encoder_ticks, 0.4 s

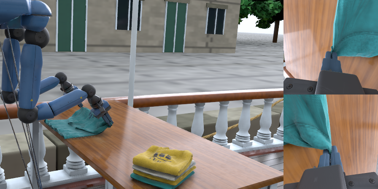R joints 1 -12 126 0 -78 -90, 475 -219 79, 58 0 -81, 81 -1 58, 6. L joints 0 -12 125 1 -78 -91, 480 214 79, 59 -1 -81, -81 1 -59, 2. Torso joints 666. Base. Camera -377 -1854 612, 53 83 -20, 85 -53 6
2056,1906,3481,2051,1164,1022,6,2050,1915,3473,2058,1164,1014,2,666,0,0,2048

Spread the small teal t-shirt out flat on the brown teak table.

2054,1905,3483,2048,1165,1024,7,2050,1913,3474,2055,1165,1015,0,666,58,-1,2048
